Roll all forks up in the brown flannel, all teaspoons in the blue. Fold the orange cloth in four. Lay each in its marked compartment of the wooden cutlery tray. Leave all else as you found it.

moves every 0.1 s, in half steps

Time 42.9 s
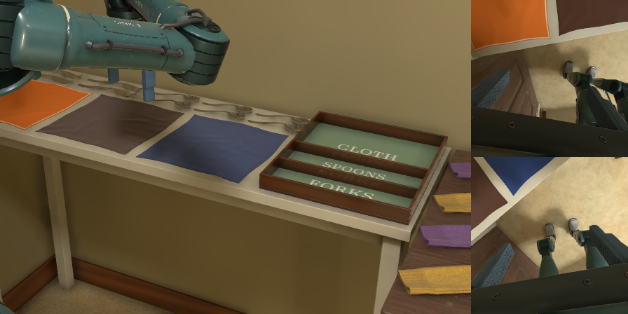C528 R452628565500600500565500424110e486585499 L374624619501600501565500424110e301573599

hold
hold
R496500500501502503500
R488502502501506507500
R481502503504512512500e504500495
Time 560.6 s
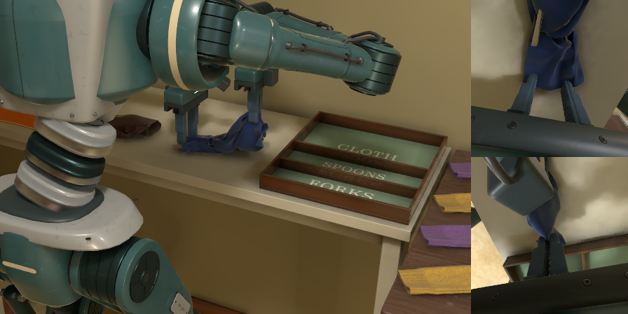C528 R512657596499600500544500590004e559605536 L476675610501600500453500412036e402608622

L498506499497500501497
hold
L498506499499500502497
hold
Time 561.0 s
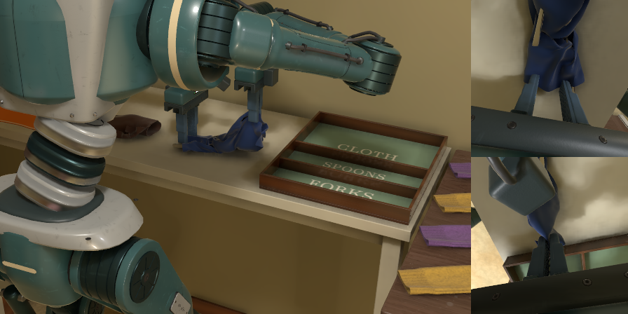C528 R512657596499600500544500590004e559605536 L476675610501600500453500412031e402608622

L498506499499500502497
hold
L498504499499500502497
hold
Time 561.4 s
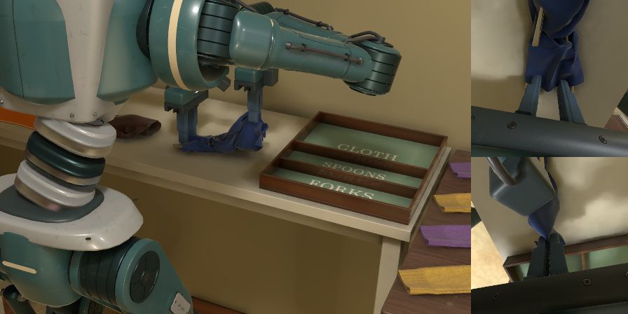C528 R512657596499600500544500590004e559605536 L476675610500600500453500412025e402608621

L498504499497500501497
hold
L498504499500500500497
hold
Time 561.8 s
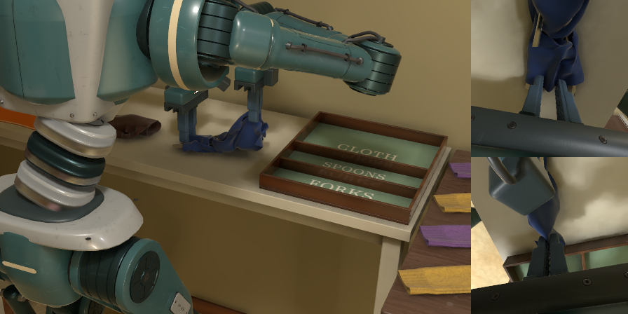C528 R512657596499600500544500590004e559605536 L476675610501600500453500412019e402608622

L498504499499500502497
hold
L498500499500500500497
hold
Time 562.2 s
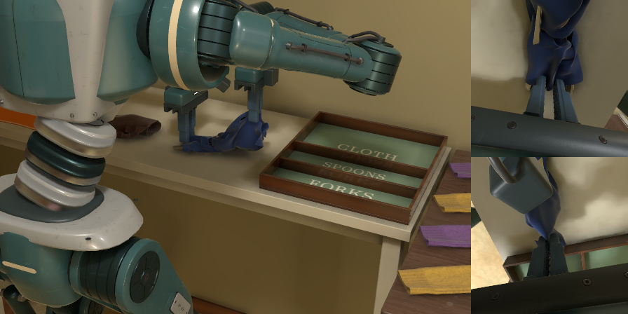C528 R512656596499600501544500590004e559604536 L475675610500600500453500412013e402608621

L500500500500498500497
hold
L500500500500500500497
hold
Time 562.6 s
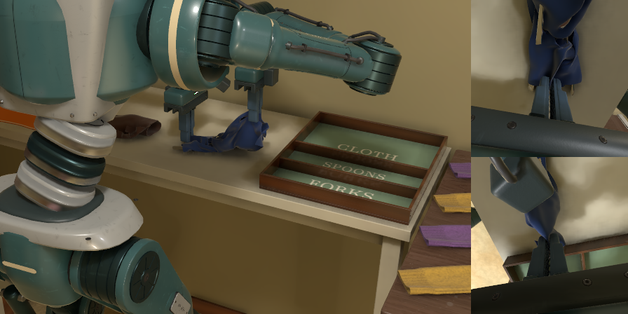C528 R512656596499600500544500590004e559604536 L475675610500600500453500412004e402608621

L500500500500500500497
hold
hold
hold
hold
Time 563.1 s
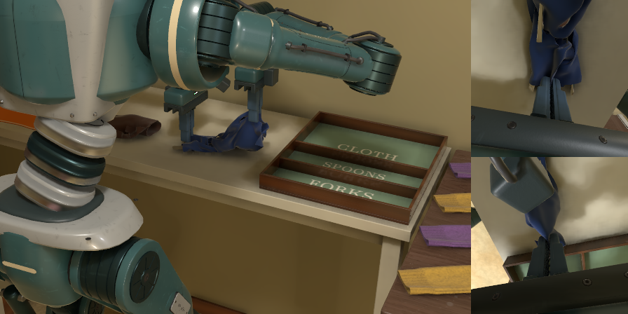C528 R512657596499600500544500590004e559605536 L475675610500600500453500412002e402608621

L500502500500500500507
hold
L500500500
hold
hold
